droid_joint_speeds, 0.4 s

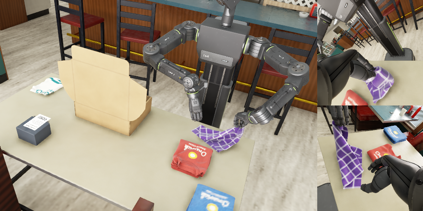R joints 74 28 -93 103 69 -59 52, 445 24 139, -39 8 -92, 79 53 -29, 45, tips 13 11 105, 17 68 106, 4 68 105, -10 69 102, -23 70 91. L joints 93 50 -121 82 140 -80 -120, 434 250 147, -10 -10 -99, 70 70 -14, 0, tips 11 -31 105, 17 -40 105, 2 -42 106, -10 -38 102, -23 -40 92. Torso joints 788. Base. Camera 1671 240 1031, -77 -28 -58, -40 91 9

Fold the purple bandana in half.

[-0.17, -0.47, 0.08, -0.75, 0.30, 0.01, -0.11, 0.44, 0.000, 0.000, 0.000, 0.000, 0.000, 0.000, 0.000, 0.000, 0.000, 0.000, 0.000, 0.000, 0.000, 0.000, 0.000, 0.00, 0.00, 0.00, 0.00, 0.00, 0.00, 0.00, 1.00, 0.000, 0.000, 0.000, 0.000, 0.000, 0.000, 0.000, 0.000, 0.000, 0.000, 0.000, 0.000, 0.000, 0.000, 0.000, 0.000, 0.000, 0.000, 0.000]
